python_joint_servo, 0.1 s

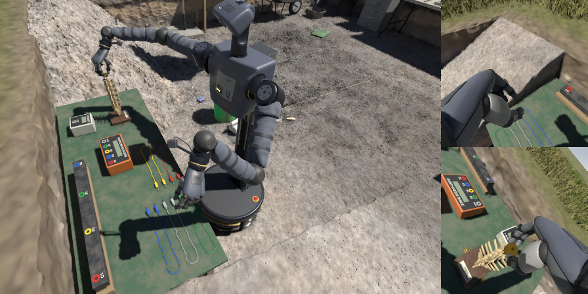R joints 70 86 -65 54 118 -71 -57, 454 -686 1077, 1 2 -100, 94 34 1, 20, tips 15 30 124, 24 65 126, 7 65 125, -10 42 56, -22 42 51. L joints 41 28 -9 110 9 -108 78, 608 331 1127, 44 -26 -86, -46 -89 3, 8, tips 15 -30 124, 16 -63 125, 6 -44 74, -10 -40 66, -21 -39 60. Torso joints 761. Base. Camera 783 726 1831, -46 -51 -72, -77 64 4
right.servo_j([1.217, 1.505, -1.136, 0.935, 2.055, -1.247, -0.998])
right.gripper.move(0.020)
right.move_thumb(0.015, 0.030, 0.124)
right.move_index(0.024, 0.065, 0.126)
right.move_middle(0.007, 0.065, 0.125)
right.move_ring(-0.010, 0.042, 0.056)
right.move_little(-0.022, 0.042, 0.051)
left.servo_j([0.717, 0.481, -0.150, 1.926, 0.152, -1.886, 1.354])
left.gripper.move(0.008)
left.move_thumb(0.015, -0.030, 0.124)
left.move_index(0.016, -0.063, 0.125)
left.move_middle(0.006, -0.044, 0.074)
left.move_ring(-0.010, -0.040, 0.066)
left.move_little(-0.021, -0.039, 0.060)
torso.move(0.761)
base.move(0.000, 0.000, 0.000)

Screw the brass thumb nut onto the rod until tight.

right.servo_j([1.190, 1.508, -1.148, 0.941, 2.083, -1.216, -1.011])
right.gripper.move(0.005)
right.move_thumb(0.016, 0.041, 0.121)
right.move_index(0.023, 0.059, 0.124)
right.move_middle(0.006, 0.060, 0.124)
right.move_ring(-0.010, 0.042, 0.057)
right.move_little(-0.021, 0.041, 0.052)
left.servo_j([0.717, 0.482, -0.150, 1.925, 0.152, -1.885, 1.354])
left.move_thumb(0.015, -0.031, 0.124)
left.move_index(0.015, -0.063, 0.125)
left.move_ring(-0.010, -0.041, 0.066)
left.move_little(-0.021, -0.039, 0.059)
